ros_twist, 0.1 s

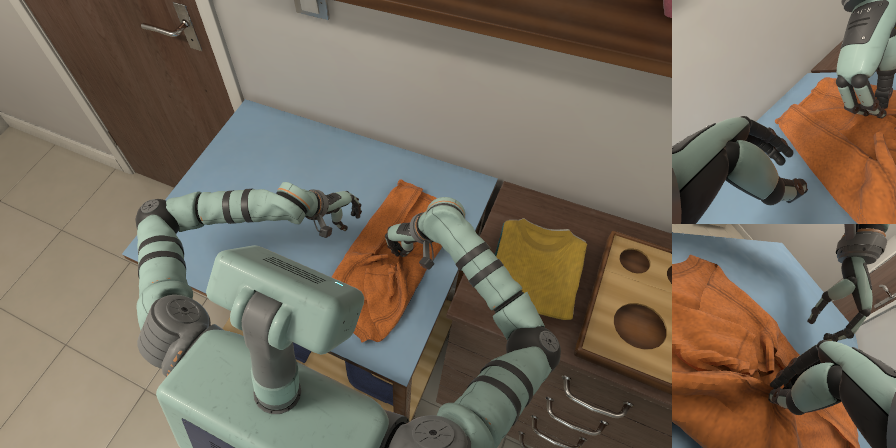R 529 0 40, 0 -4 -100, 8 100 -4, 0, tips 13 35 104, 18 46 105, 3 43 105. L 544 135 70, 5 -22 -97, -97 22 -10, 28, tips 13 -19 104, 18 -60 106, 3 -60 105. Base. Camera -49 -249 1125, 45 32 -83, 46 -89 -10

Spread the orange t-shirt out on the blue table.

right_twist: {linear: {x: -0.003, y: 0.036, z: -0.022}, angular: {x: -0.04, y: -0.02, z: 0.00}}
right_gripper: {position: 0.000}
right_thumb: {thumb_x: 0.000, thumb_y: 0.000, thumb_z: 0.000}
right_index: {index_x: 0.000, index_y: 0.000, index_z: 0.000}
right_middle: {middle_x: 0.000, middle_y: 0.000, middle_z: 0.000}
left_twist: {linear: {x: 0.012, y: 0.040, z: 0.027}, angular: {x: 0.04, y: -0.06, z: -0.15}}
left_gripper: {position: 0.028}
left_thumb: {thumb_x: 0.000, thumb_y: 0.000, thumb_z: 0.000}
left_index: {index_x: 0.000, index_y: 0.000, index_z: 0.000}
left_middle: {middle_x: 0.000, middle_y: 0.000, middle_z: 0.000}
cmd_vel: {linear: {x: 0.000, y: 0.000}, angular: {z: 0.00}}
